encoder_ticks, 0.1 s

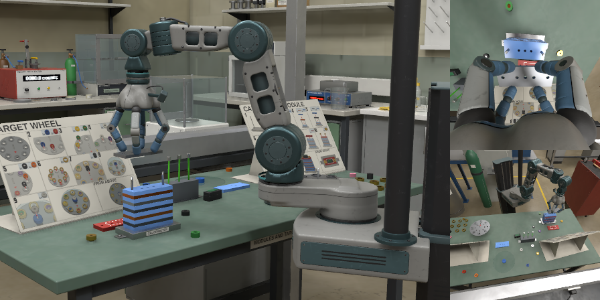R joints -10 6 9 89 0 81 -15, 591 52 1078, 1 0 -100, 95 32 1, 59, tips 0 -39 157, 39 0 157, 0 39 157, -39 0 157. Torso joints 581. Base. Camera -112 1550 1342, 30 -94 -16, -95 -30 1
1938,2113,2155,3060,2052,2973,1879,59,0,-39,157,39,0,157,0,39,157,-39,0,157,581,0,0,2048

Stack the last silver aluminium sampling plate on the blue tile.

1934,2120,2156,3070,2059,2968,1909,45,0,-26,153,18,0,150,0,19,150,-18,0,150,581,0,0,2048
